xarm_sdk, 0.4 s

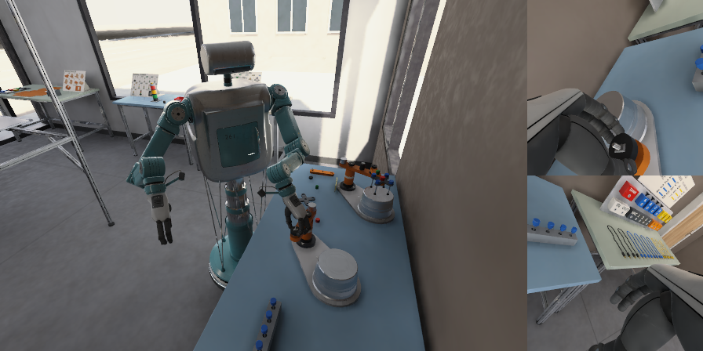R 450 -395 254, 0 0 -100, 98 -20 0, 59, tips 15 10 124, 21 84 125, 4 84 126. L 577 24 183, 2 0 -100, -97 -25 -2, 32, tips 14 -22 124, 22 -68 125, 4 -69 125. Base. Camera 1155 -378 852, -77 37 -53, 45 89 -3
right.set_servo_cartesian([450.2, -394.8, 253.6, 179.8, 0.0, 78.2])
right.set_gripper_position(523)
right.move_thumb(14.8, 9.6, 124.3)
right.move_index(20.9, 83.5, 125.2)
right.move_middle(3.6, 83.8, 125.6)
left.set_servo_cartesian([577.3, 23.9, 182.6, -179.1, -0.4, -75.3])
left.set_gripper_position(280)
left.move_thumb(14.5, -21.8, 124.1)
left.move_index(21.7, -68.3, 125.2)
left.move_middle(3.8, -68.6, 124.8)
base.move(0.0, 0.0, 0.0)

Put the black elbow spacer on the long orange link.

right.set_servo_cartesian([450.1, -394.8, 253.3, 179.8, 0.0, 78.2])
right.set_gripper_position(524)
right.move_thumb(14.8, 9.0, 124.3)
right.move_index(20.9, 83.2, 125.1)
right.move_middle(3.6, 83.9, 125.6)
left.set_servo_cartesian([577.5, 23.8, 167.1, -179.1, -0.4, -75.3])
left.set_gripper_position(148)
left.move_thumb(15.7, -31.9, 122.2)
left.move_index(21.2, -60.8, 123.3)
left.move_middle(4.1, -66.7, 124.4)
base.move(0.1, 0.0, 0.0)
